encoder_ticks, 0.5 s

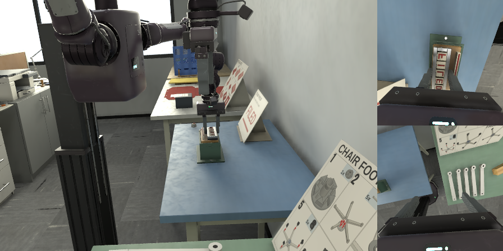R joints -4 136 18 118 -74 44 134, 392 -329 1182, 0 0 -100, 0 -100 0, 110. L joints 97 58 -122 125 -66 -11 72, 348 229 884, 0 0 -100, -99 -14 0, 38. Torso joints 771. Base. Camera 464 -1046 1313, -16 94 -30, 99 14 -6
1999,3591,2256,3387,1211,2553,3572,110,3155,2705,660,3470,1293,1918,2864,38,771,0,0,2048

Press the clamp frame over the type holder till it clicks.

1998,3591,2255,3387,1212,2552,3572,110,3148,2701,659,3464,1300,1914,2861,53,771,0,0,2048
